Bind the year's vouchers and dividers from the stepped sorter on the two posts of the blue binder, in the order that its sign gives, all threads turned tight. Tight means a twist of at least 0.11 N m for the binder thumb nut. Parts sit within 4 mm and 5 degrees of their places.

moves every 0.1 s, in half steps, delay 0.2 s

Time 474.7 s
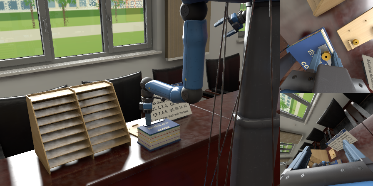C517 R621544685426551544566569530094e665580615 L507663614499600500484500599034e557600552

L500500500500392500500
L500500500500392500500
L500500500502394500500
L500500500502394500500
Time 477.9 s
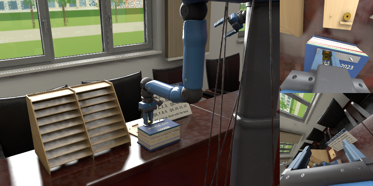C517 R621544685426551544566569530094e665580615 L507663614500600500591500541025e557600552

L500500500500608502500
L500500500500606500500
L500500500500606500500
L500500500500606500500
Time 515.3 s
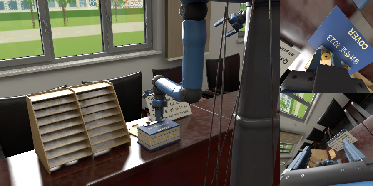C517 R622544685426551544566569530094e665580615 L524663625500600500477500403033e557600552

L502500500500394500500
L502500500500394500500
L500500500500394500500
L500500500500392500500
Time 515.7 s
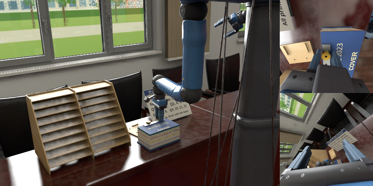C517 R622544685426551544566569530094e665580615 L524663625500600500555500417033e557600552

L500500500500392500500
L500498500500394500500
L498498500500394500500
L498500500502394500500
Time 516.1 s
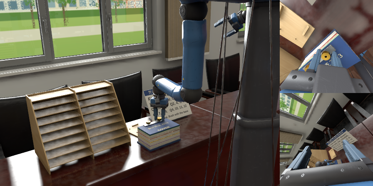C517 R622544685426551544566569530094e665580615 L524663625500600500599500484033e556600553

L500500500502392500500
L500500500500392500500
L500500500500394500500
L500500500500394500500
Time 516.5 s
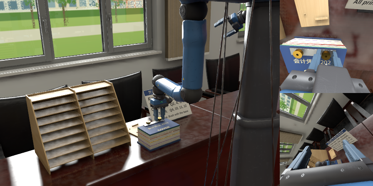C517 R622544685426551544566569530094e665580615 L524663625500600500572500570033e556600552

L500498500500394500500
L500498500500394500500
L500500498502394500500
L498500498502392500500
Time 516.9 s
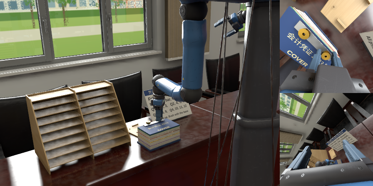C517 R622544685426551544566569530094e665580615 L524663626500600500498500600033e556600553

L498500498500392500500
L500500500500394500500
L500500500502394500500
L500498500502394500500
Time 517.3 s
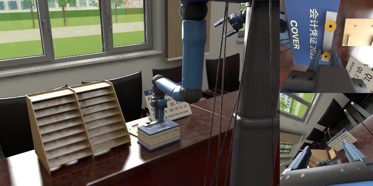C517 R622544685426551544566569530094e665580615 L524663625500600500425500567033e556600553

L500498498500394500500
L502500498500392500500
L502500500500418500500
L500500500500462500500
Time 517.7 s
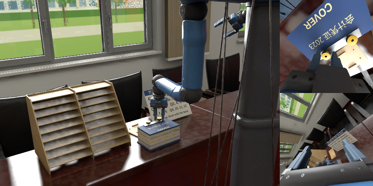C517 R622544685426551544566569530094e665580615 L524663625500600500400500501033e557600552

L500500500500490500488
hold
hold
hold
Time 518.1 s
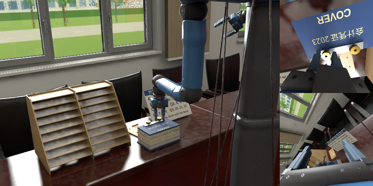C517 R622544685426551544566569530094e665580615 L524663625500600500401500484033e556600552

hold
hold
L500498500500524500494
L500498500500568500500
L500498500500598500500
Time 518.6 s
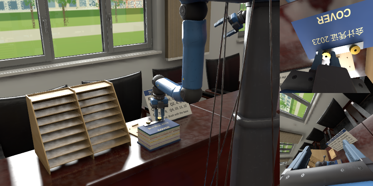C517 R622544685426551544566569530094e665580615 L524663625500600500400500499025e556600552

L500498500500606500500
L500498500500608500500
L500498500500606500500
L500498500500606500500
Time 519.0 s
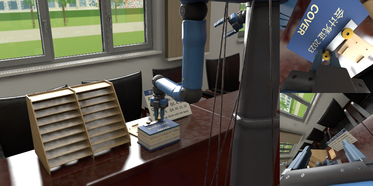C517 R621544685426551544566569530094e665580615 L524663625500600500423500564025e557600552

L500498500500608500500
L500498502500608500500
L500498502498606500500
L500498502500606500500
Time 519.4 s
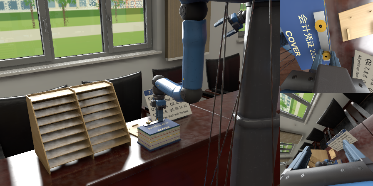C517 R622544685426551544566569530094e665580615 L524663625500600500495500600025e557600552

L500498502500608500500
L500498500500608500500
L502498500500606500500
L502498500500606500500
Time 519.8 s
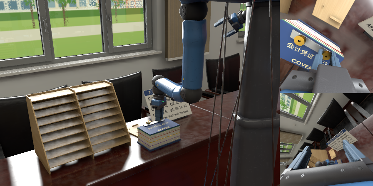C517 R622544685426551544566569530094e665580615 L524663625500600500570500572025e556600552

L502498500500608500500
L502498500500608500500
L502498500500606500500
L502498500500606500500
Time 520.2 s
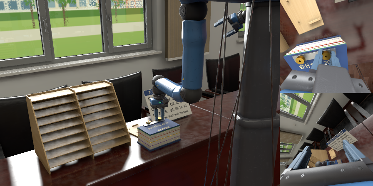C517 R621544685426551544566569530094e665580615 L524663625500600500600500498025e556600552

L502500500500606500500
L502498500500608500500
L502498500500608500500
L500498500500606500500
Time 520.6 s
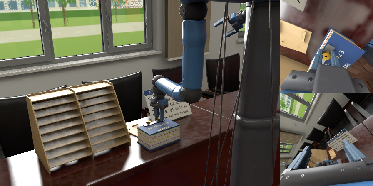C517 R621544685426551544566569530094e665580615 L524663625500600500566500425025e556600552

L500498498500606500500
L500498498500608500500
L500500500500608500500
L500500500500606500500
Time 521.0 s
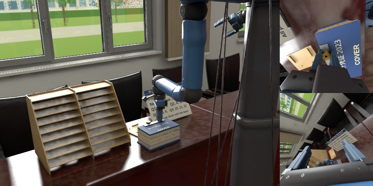C517 R622544685426551544566569530094e665580615 L524663625500600500480500402025e557600552

L500498500500606500500
L500498500500582500500
L500498500500538500500
L500498500500510500500
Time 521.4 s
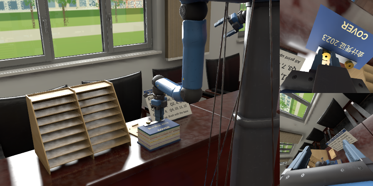C517 R622544685426551544566569530094e665580615 L524663625500600500425500433025e557600552

hold
hold
L500498500500500500510
L500498500500500500508
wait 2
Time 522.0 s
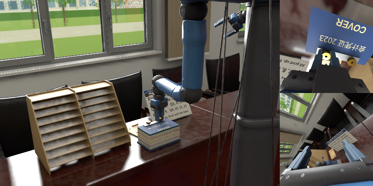C517 R622544685426551544566569530094e665580615 L524663625500600500422500437025e557600552

L500500498
hold
L500500498500476500500
L500500500500434500500
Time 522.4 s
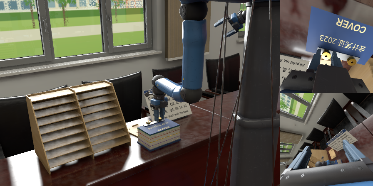C517 R622544685426551544566569530094e665580615 L524663625500600500422500437033e557600552

L500500500500408500500
L502498500500400500500
L502498500500398500500
L500500500500398500500
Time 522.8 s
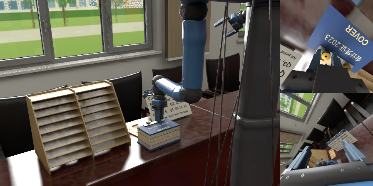C517 R622544685426551544566569530094e665580615 L524663625500600500464500407033e557600552

L500500500500398500500
L500500500500398500500
L500500500500398500500
L500500500500398500500
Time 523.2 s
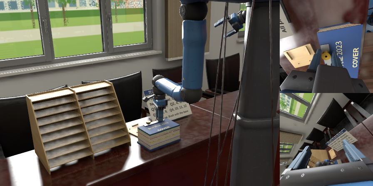C517 R622544685426551544566569530094e665580615 L524663625500600500541500409033e557600552

L500498500500398500500
L500498500500398500500
L500500500500398500500
L500500500500398500500
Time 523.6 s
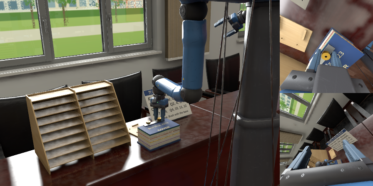C517 R622544685426551544566569530094e665580615 L524663625500600500593500464033e557600552

L500500500500398500500
L500500500500398500500
L500500500500422500500
L500498500500464500500
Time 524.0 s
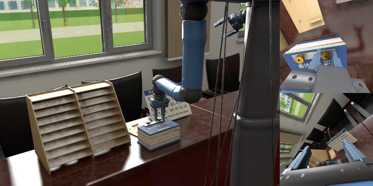C517 R622544685426551544566569530094e665580615 L524663625500600500587500550033e556600553

L500498500500490500486
hold
hold
hold
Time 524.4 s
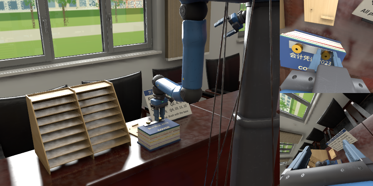C517 R622544685426551544566569530094e665580615 L524663626500600500577500564033e556600553

hold
hold
hold
L502500500502502500492
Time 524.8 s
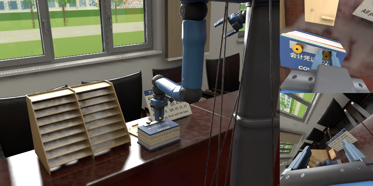C517 R621544685426551544566569530094e665580615 L524663625500600500577500564025e556600553

L502500500502524500500
L502500500500562498500
L502500500498590498500
L502500500500598500500
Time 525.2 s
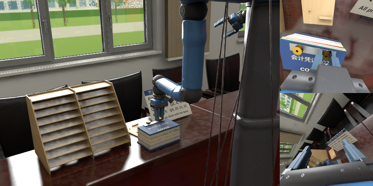C517 R621544685426551544566569530094e665580615 L524663625500600500593500536025e556600552

L502500500500598500500
L502500500500598500500
L502500500500598500500
L502500500500598500500
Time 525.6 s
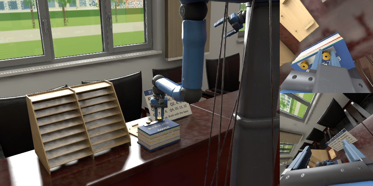C517 R621544685426551544566569530094e665580615 L524663625500600500593500463025e557600552

L500500498500600500500
L500500498500598500500
L500500498500598500500
L500500500500598500500
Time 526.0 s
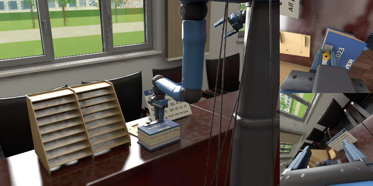C517 R622544685426551544566569530094e665580615 L524663625500600500542500409025e557600552

L500500500500598500500
L500500500500600500500
L500500500500578500500
L500500500500538500490
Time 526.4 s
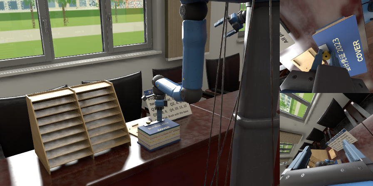C517 R622544685426551544566569530094e665580615 L524663625500600500477500403026e557600552

L500500500500510500490
hold
hold
hold
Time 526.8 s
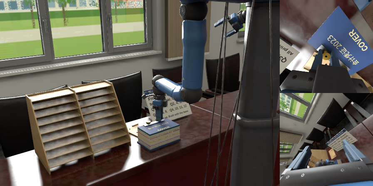C517 R622544685426551544566569530094e665580615 L524663625500600500462500408025e557600552

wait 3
L500502500
hold
hold
L500502500500530500500
L500502500500556500500
L500502500500542500500
L500502500500514500504
hold
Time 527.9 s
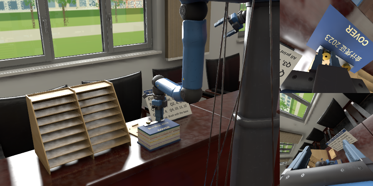C517 R622544685426551544566569530094e665580615 L524663625500600500441500420024e557600552

hold
hold
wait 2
L500502500500502500514
hold
